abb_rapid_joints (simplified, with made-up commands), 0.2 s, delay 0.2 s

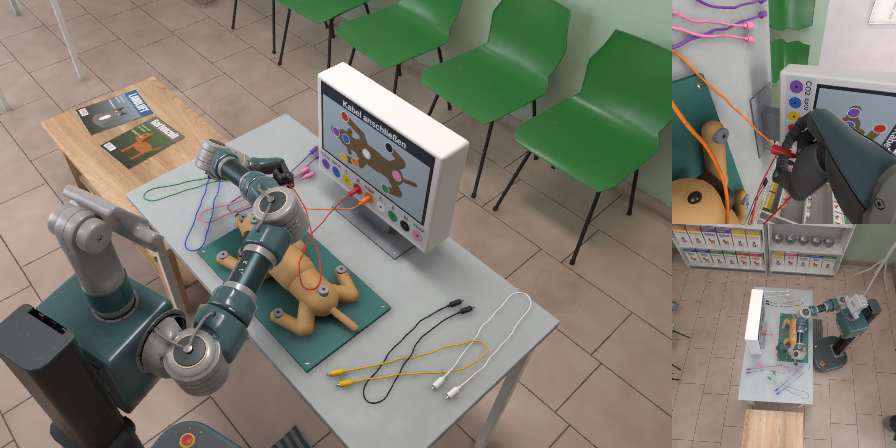R joints 99 -4 -105 69 -128 113 -126, 608 15 139, -8 -78 -62, 99 -12 2, 2, tips 18 34 106, 18 57 108, 6 45 63, -11 43 56, -22 42 51. Torso joints 575. Base. Camera -258 -639 1209, 58 34 -74, 51 -86 0
MoveAbsJ [99.5,-4.3,-104.8,69.1,-128.0,112.7,-126.4], v10, fine, tool0;
g_MoveTo 2.0;
Set_thumb [17.7,33.9,106.3];
Set_index [18.4,57.3,108.1];
Set_middle [6.2,44.7,62.5];
Set_ring [-10.5,43.3,55.8];
Set_little [-22.1,41.8,51.0];
Set_torso [575.2];
Set_base [0.0,0.0,0.0];

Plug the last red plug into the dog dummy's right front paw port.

MoveAbsJ [92.2,-4.6,-104.9,70.0,-136.6,112.4,-127.9], v150, fine, tool0;
g_MoveTo 0.0;
Set_thumb [18.1,41.4,103.2];
Set_index [19.4,50.2,104.8];
Set_middle [6.2,44.0,63.1];
Set_ring [-10.3,43.2,55.5];
Set_little [-21.7,41.8,51.0];
Set_base [0.1,0.0,0.0];
